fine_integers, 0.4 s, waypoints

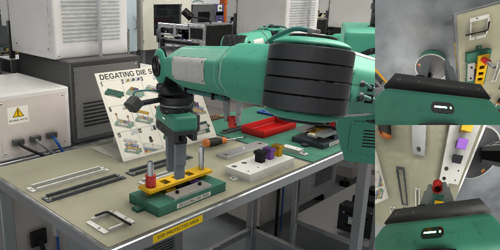R 433 -145 163, 0 -1 -100, -98 18 0, 26. L 453 354 180, 0 0 -100, 61 -79 0, 35. Base. Camera 181 1216 522, 27 -93 -27, -96 -28 1
43253,-14485,16279,20102,-24112,98,2555,45260,35379,18001,-29733,-10072,-32,3530,0,0,0

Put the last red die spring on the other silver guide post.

48058,1565,15834,20802,-23621,42,66,45230,35449,17966,-29741,-10072,-12,3530,1,-5,-3
